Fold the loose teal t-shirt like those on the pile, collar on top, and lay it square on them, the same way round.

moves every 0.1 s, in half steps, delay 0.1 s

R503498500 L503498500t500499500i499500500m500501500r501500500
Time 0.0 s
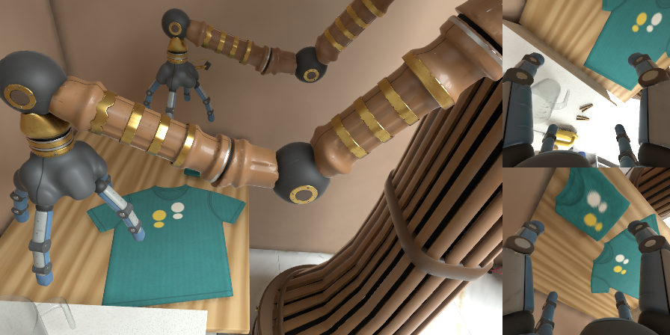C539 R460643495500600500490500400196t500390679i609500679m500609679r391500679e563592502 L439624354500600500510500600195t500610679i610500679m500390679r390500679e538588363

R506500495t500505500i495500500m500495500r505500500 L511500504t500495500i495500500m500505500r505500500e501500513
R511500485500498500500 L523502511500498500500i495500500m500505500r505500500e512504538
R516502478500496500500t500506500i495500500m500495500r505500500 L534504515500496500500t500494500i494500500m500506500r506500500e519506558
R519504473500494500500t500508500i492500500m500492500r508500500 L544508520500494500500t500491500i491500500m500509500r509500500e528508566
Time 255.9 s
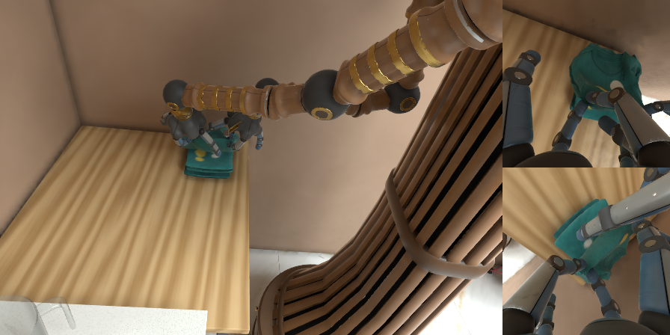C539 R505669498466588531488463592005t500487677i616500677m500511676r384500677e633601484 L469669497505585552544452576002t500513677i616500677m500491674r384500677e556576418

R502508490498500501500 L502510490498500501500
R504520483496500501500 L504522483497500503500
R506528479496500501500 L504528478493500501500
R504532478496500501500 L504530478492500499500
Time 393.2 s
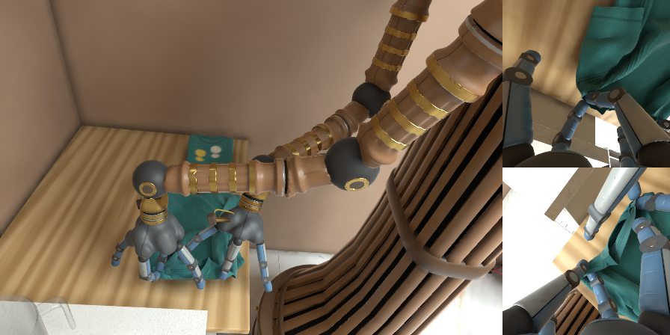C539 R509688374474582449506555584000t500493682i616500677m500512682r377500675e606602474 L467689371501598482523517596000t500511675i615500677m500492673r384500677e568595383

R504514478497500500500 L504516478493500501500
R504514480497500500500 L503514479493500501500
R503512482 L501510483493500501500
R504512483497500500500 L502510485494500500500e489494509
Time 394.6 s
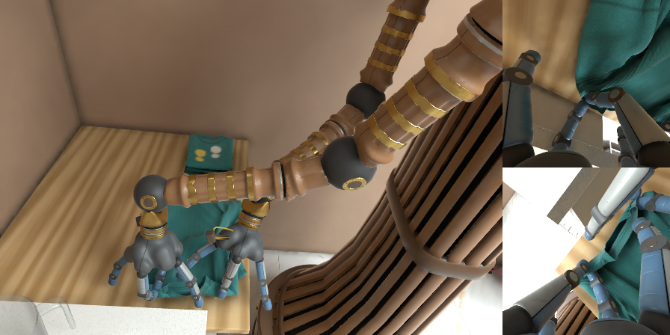C539 R510693367474580447507557582000t500493682i616500677m500512682r377500675e601602470 L467695363500597474523525594000t500511675i615500677m500492673r384500677e566595383

hold
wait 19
Rm500474484r497500498
Rt500512493i506500497m500482488 Lt500498499i507500497m500502499r494500497
R504498502t500499497i519500489m500498494r488500492 L501498502t500506502i520500489m500492503r481500489
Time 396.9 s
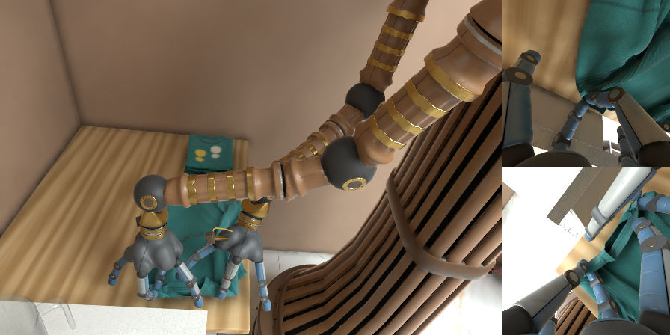C539 R509693366474580447507557582000t500493682i616500677m500512682r378500675e601602470 L467695363500597475523525594000t500511675i616500677m500492673r384500677e566595383

Rt500486497i522500487m500511497r480500486 Lt500512503i520500488m500485505r478500487
Rt500481497m500512497r481500486 Lt500513503i516500489m500485505r478500486
Rt500479501i513500490m500513500 Lt500508502i514500489r485500489
Rt500492499i509500492m500507500r494500495 Li510500493
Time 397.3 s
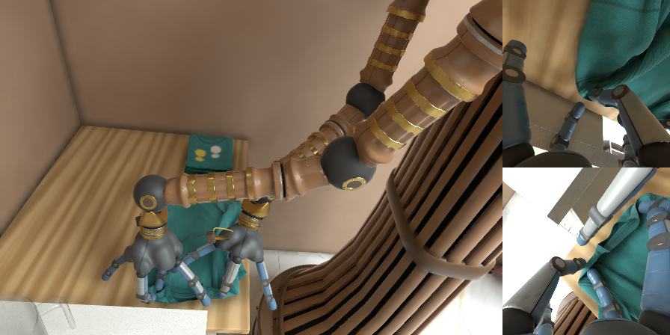C539 R510693366474580446507557582023t500479679i638500664m500521678r363500665e601602470 L467695363500597474523525594026t500523678i637500664m500478678r359500662e566595383

Rt500500499i507500494m500502501r495500496 Lr497500497
Rt500503499 Li503500498
Rr495500496
R503498500r495500496
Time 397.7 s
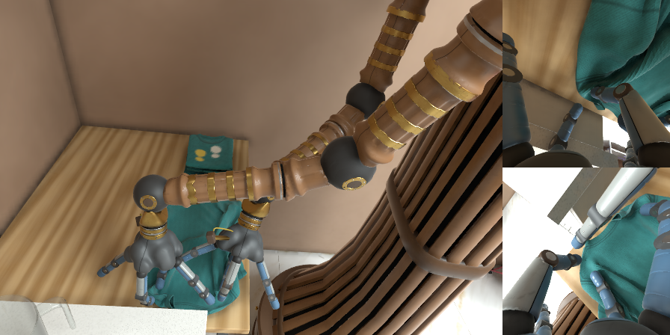C539 R510693366474580446507557582031t500475679i646500657m500525679r359500662e601602470 L467695363500597474523525594030t500525679i646500657m500476679r355500658e566595383

Rr495500496 L501498502
R504498502
R504498502
L501498502
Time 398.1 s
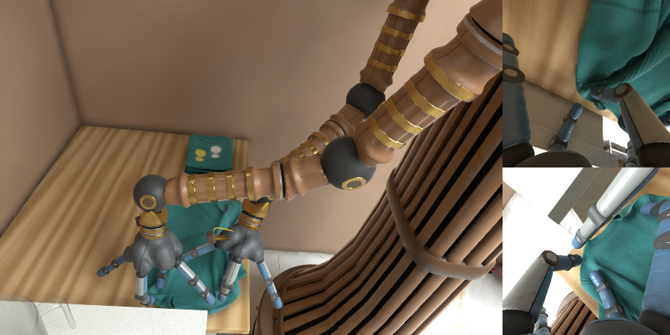C539 R510693366474580446507557582030t500475679i646500657m500525679r355500658e601602470 L467695363500597474523525594030t500525679i646500658m500476679r354500657e566595383

R503498500 L500498503
R504498502
R504498502
R504496502 L501496502
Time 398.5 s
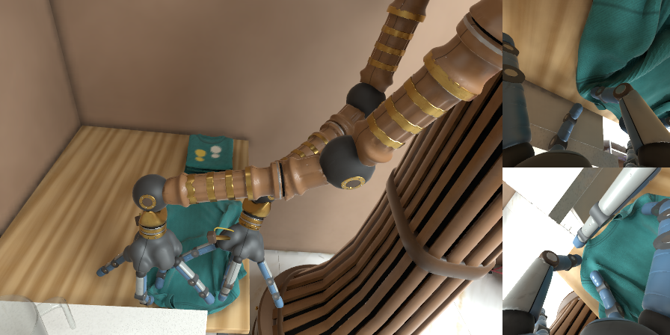C539 R510693366474580446507557582030t500475679i646500657m500525679r354500658e602602470 L466695363500597474523525594030t500525679i646500658m500476679r354500657e566595384

R506492500 L500492503
R511486501 L498486504
R513482502 L497482503
R513478502 L497480503499500498500
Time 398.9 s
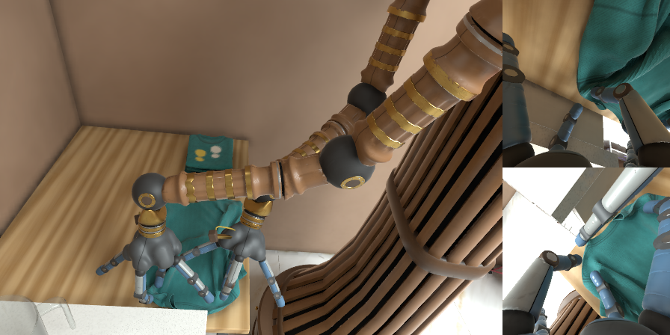C539 R512691366474580447507557582030t500475679i646500657m500525679r354500658e604602471 L466693364500597475523525594030t500525679i646500658m500476679r354500657e566594384

R513478502 L495480504
R513476502 L494478505
R512476505 L495476504
R512476508 L495476504
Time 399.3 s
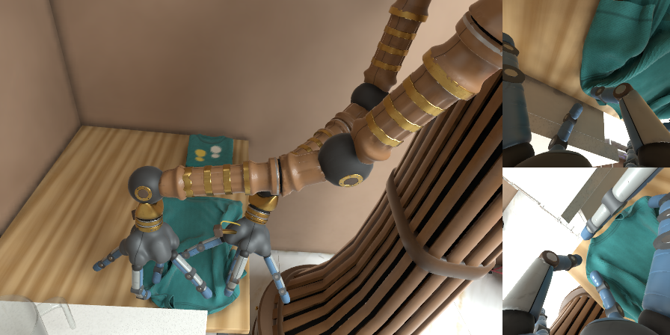C539 R514686367474580447507557582030t500475679i646500657m500525679r354500658e607602473 L464689364501597474523525594030t500525679i646500658m500476679r354500657e565594385

R511476509 L494476502
R511476509 L494476502
R508478512 L494476502
R505478514502500499500t500499500m500501500 L495476504
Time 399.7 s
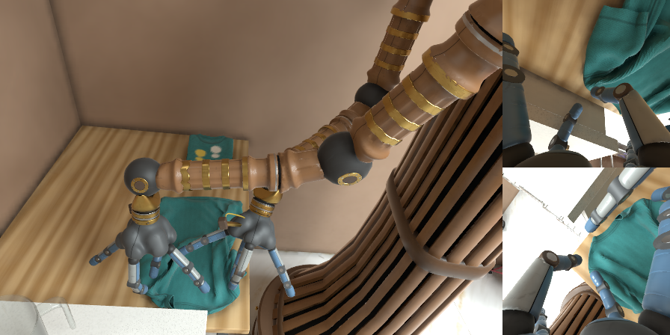C539 R516681369474580446507557582030t500475679i646500657m500525679r354500658e610603475 L463684365501597474523525594030t500525679i646500658m500476679r354500657e564593386

R504478520506498498500 L497476503
R504478529513496497500t500499500 L497476503503500500500
R503478540514496495500 L496478501506500500500
R503478548514498495500t500499500m500501500 L497478503508500501500m500499500
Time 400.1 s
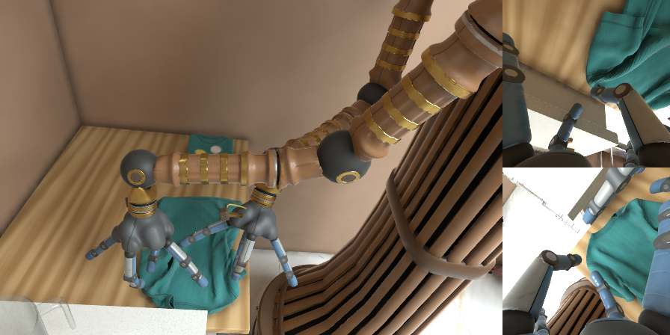C539 R517677374476584451506552585032t500474679i646500657m500526679r354500658e612603477 L461679366501597476523524594030t500525679i646500658m500476679r354500657e564593386

R502480560516498494500 L497478503508500501500
R501478568516498494500t500498500m500502500 L498478501508500501500
R502480575516498494500 L497478500508500501500
R503484580517496495500m500502500 L497478500508500501500t500501500m500499500
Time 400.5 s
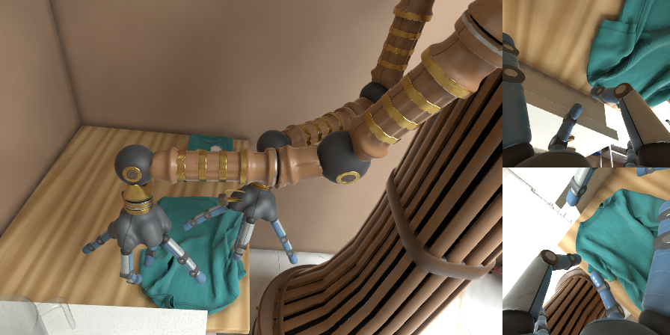C539 R517672388481590460507542591035t500473679i646500657m500527679r354500658e615603479 L460674366500598482523518596030t500525679i646500658m500475679r354500657e564593386

R500486579519496494500t500499500 L497478503510500499500
R501488577517498493500 L498478501510500499500
R500490572516498494500 L497480500508500501500
R500494569516498497500 L497482500508500501500t500501500m500499500
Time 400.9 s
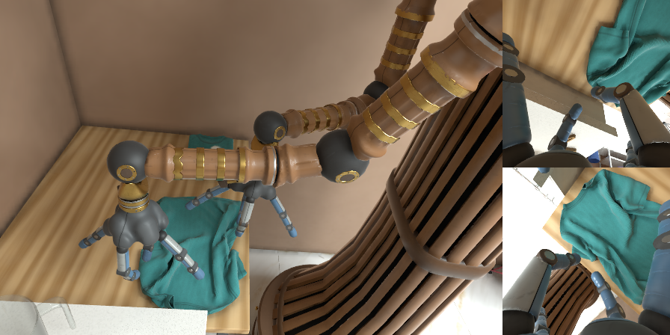C539 R517670406485594471506530595037t500472679i646500657m500528679r354500658e617602480 L459670366501599489524511597032t500526679i646500658m500474679r354500657e563593386

R499496565514498498500 L497482503508500501500
R497496564513500499500 L498482501508500501500
R497496561511500501500 L498482501510500499500
R496498559510500499500 L500482500510498499500t500501500m500499500
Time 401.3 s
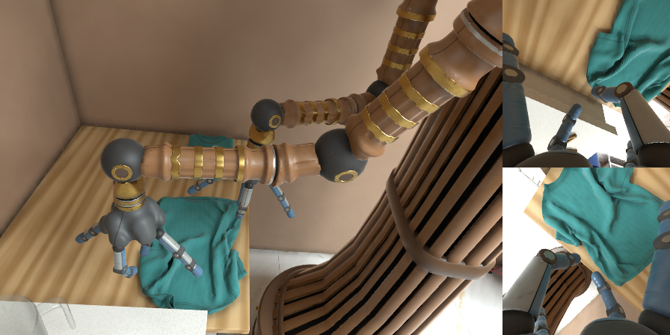C539 R517669420486597480505521598038t500472679i646500657m500528679r354500658e620602482 L458666367500600495524505597034t500527679i646500658m500473679r354500657e561592386

R493498559510500499500e497500508 L499484498508500501500
R493496556511500501500 L500486500508500501500
R494496553511500501500 L500488500508500501500
R494498553510502499500 L500488500508500501500m500499500
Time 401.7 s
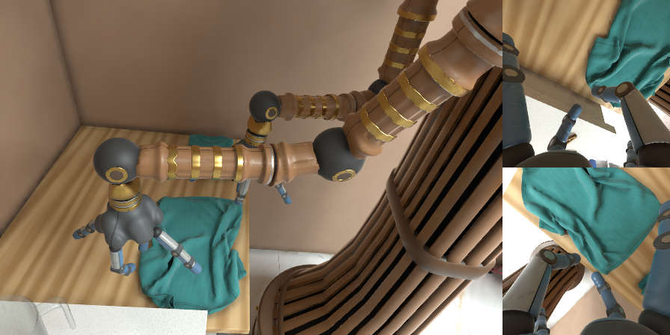C539 R515668433486598487505514599038t500471679i646500657m500528679r354500658e621602484 L458663367500600502523498597035t500528679i646500658m500473679r354500657e560592386

R494498551510502499500 L502488499507500499500
R494498548508500501500 L502488499506500500500
R493498546508500501500 L500490500507500502500
R493498543508500501500 L500492500506500500500
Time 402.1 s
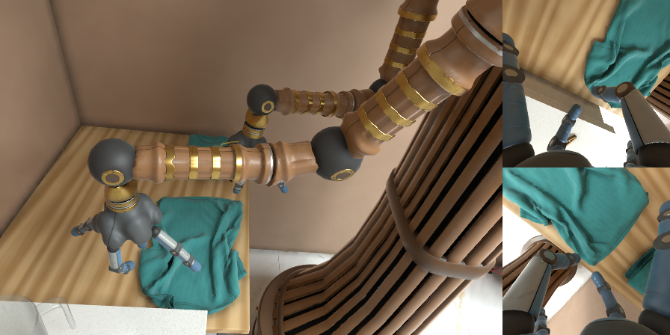C539 R513668444487599493506508600038t500471679i646500657m500528679r354500658e621602484 L457661367500600507524493597036t500528679i646500658m500472679r354500657e559592386

R493498541508500501500 L502492499506500500500
R495498537508500501500 L501494502506500500500t500501500
R495498534506500500500 L503494500506500500500
R495500528506500500500 L503494500504500499500
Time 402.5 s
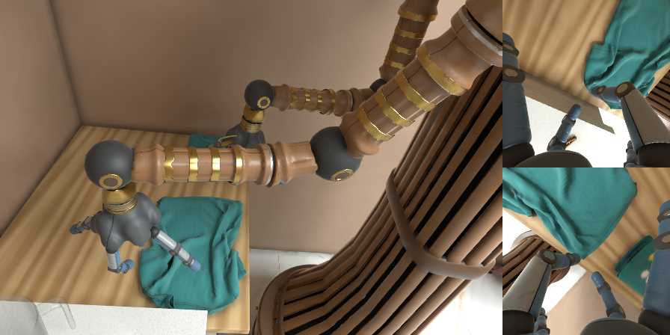C539 R512668453486599499505502600038t500471679i646500657m500528679r354500658e621602484 L457660367500599512524489597037t500528679i646500658m500472679r354500657e558591385

R497500518
hold
L502498499501500502500
hold
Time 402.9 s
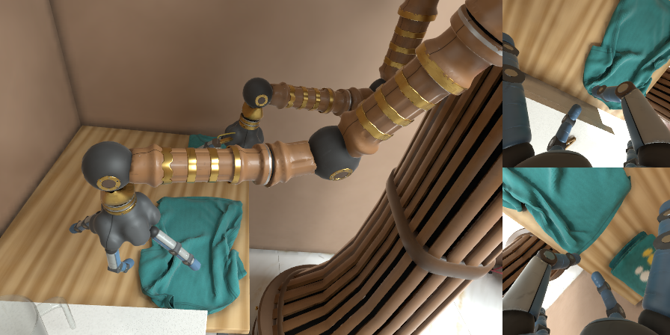C539 R511668457486599500506500600038t500471679i646500657m500528679r354500658e621602484 L457660367500599513524487596037t500529679i646500658m500472679r354500657e558591385

hold
hold
hold
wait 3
R503500500 L514500504498498501500e508502506
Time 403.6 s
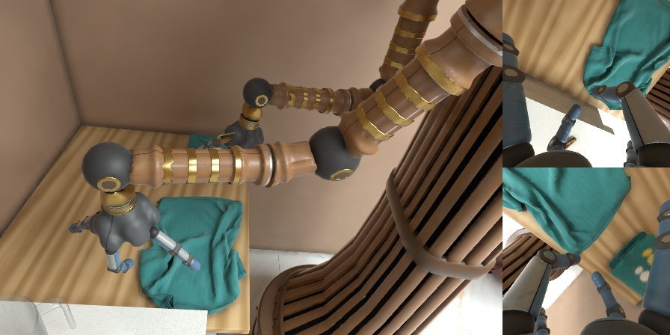C539 R511668456486599501506500600038t500471679i646500657m500528679r354500658e621602484 L457660367500599514524487596037t500529679i646500658m500472679r354500657e558591385

R504500499498500501500 L527500506497496500500
R507502499 L533500511496496501500
R507502499498498501500 L537502512497496503500t500501500m500499500
R507502499 L542504514497496503500
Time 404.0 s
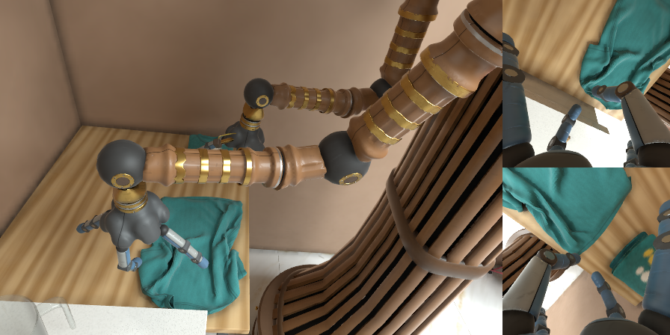C539 R511669456486599499505501600038t500471679i646500657m500528679r354500658e622602484 L463660369498599511521490597037t500529679i646500658m500472679r354500657e567595384

R506504500 L544506514496494501500t500501500m500498500
R504504499498498501500 L546506513496494501500
R506504498 L547506514496494501500t500501500
R507504499498498501500 L550506517495494504500
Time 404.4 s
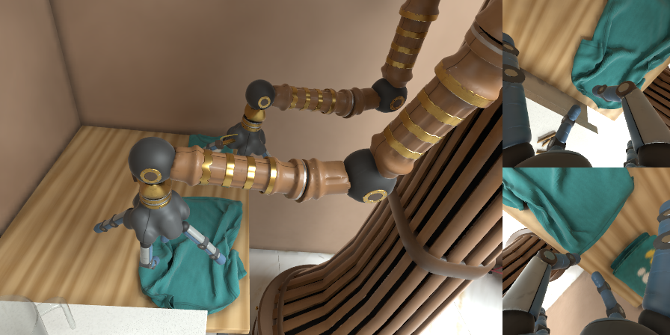C539 R512670456485599499504502600038t500471679i646500657m500528679r354500658e623602485 L473661372496600507516494598040t500530679i646500658m500470679r354500657e579599376

R507504499 L553508518495494504500t500501500m500499500
R509502498498498501500 L554508516496494501500
R507504496 L554508516496494501500t500501500m500499500
R507506499498498501500 L554510516497494503500
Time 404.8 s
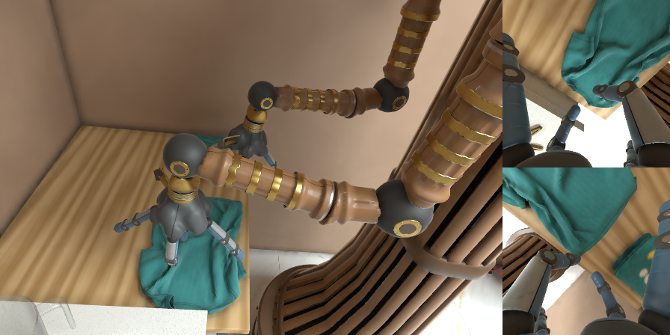C539 R514671455485599498502503600038t500471679i646500657m500528679r354500658e625602485 L484663376493600501512500599042t500531679i646500658m500469679r354500657e591602356

R507506499 L554512516497494503500
R507504499498498501500 L557512516500494503500
R507504499 L558512518501494502500e525488425
R508504501498498501500 L557512516501496502500
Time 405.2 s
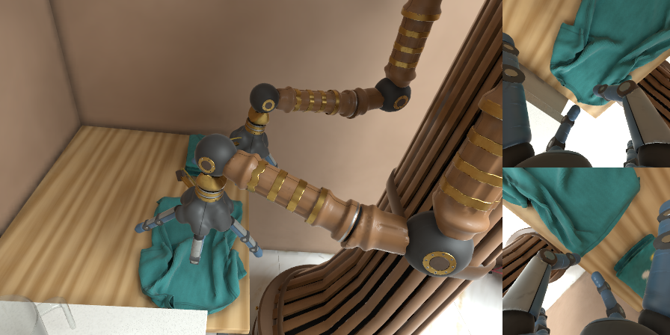C539 R515672455484599496501504600038t500471679i646500657m500528679r354500658e626601486 L495666379490599499507502600043t500531679i646500658m500469679r354500657e598600337

R509504498 L554514516503496503500t500501500m500499500
R507504499498498501500 L553514515503494503500
R507504499496498501500 L553514518503494503500
R508504501 L550514517503496503500
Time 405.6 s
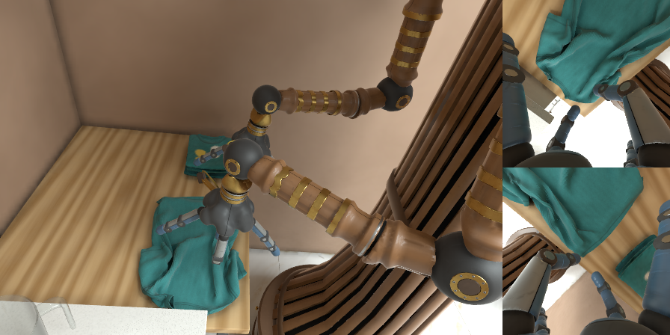C539 R516673455483598494499506600038t500471679i646500657m500528679r354500658e628601487 L506669383486599499502501600044t500532679i646500658m500468679r354500657e603598327

R508504501498498501500 L549516513501496502500e516488467
R506504500 L545516511501496502500e513490470
R504504499 L542514511501496502500e514492477
R504502499498498501500 L539512511501496502500e515492481
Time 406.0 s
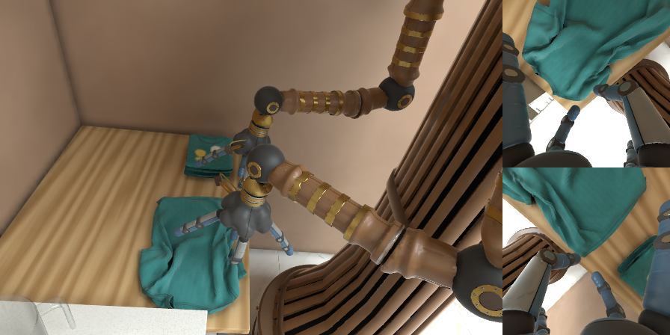C539 R517674454483598494498506600038t500471679i646500657m500528679r354500658e629601487 L516672385485599499499500600045t500532679i646500658m500468679r354500657e607595320

R506502500 L536512511501498502500m500499500e512492484
R506502500 L533512511500498503500e511494485
R506502500 L528508507500498503500
L515504505
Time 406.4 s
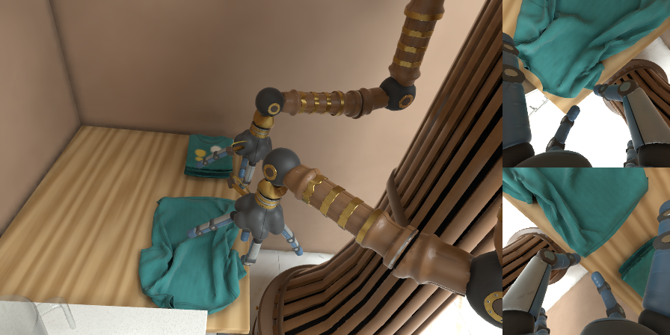C539 R518675454483598493498507600038t500472679i646500657m500528679r354500658e630601488 L523675387483598499497500600045t500532679i646500658m500467679r354500657e610594316

hold
hold
hold
L503498500
